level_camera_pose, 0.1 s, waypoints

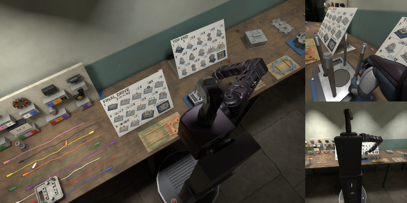R 263 1319 802, -26 87 -43, -86 0 51, 8, tips 15 25 91, 15 54 92, 5 36 60, -8 34 52, -19 33 47. Base. Camera 1407, -5 88 48, 100 5 0
R566830450474587457414500551008t500500500i500500500m500500500r500500500l500500500 B500500500

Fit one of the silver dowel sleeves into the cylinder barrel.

R566830450474586457414500551004t499504500i500495500m500500503r500499504l501499504
